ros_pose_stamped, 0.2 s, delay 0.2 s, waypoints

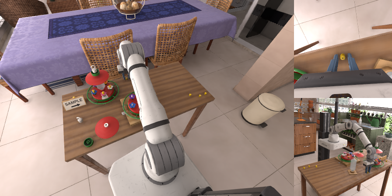R 745 -145 19, 0 0 -100, -27 -96 -1, 28. Base. Head -31 52. Camera -12 111 740, 53 -32 -79, -51 -86 0
pose: {position: {x: 0.7449, y: -0.1446, z: 0.0186}, orientation: {x: -0.990, y: 0.138, z: -0.002, w: 0.003}}
gripper: {position: 0.0280}
base: {forward: 0.0000, left: 0.0000, turn_left: 0.000}
head: {pan: -0.540, tilt: 0.906}

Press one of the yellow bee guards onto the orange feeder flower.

pose: {position: {x: 0.7451, y: -0.1446, z: 0.0143}, orientation: {x: -0.991, y: 0.134, z: -0.003, w: 0.003}}
gripper: {position: 0.0000}
base: {forward: 0.0006, left: 0.0000, turn_left: 0.000}
head: {pan: -0.538, tilt: 0.907}
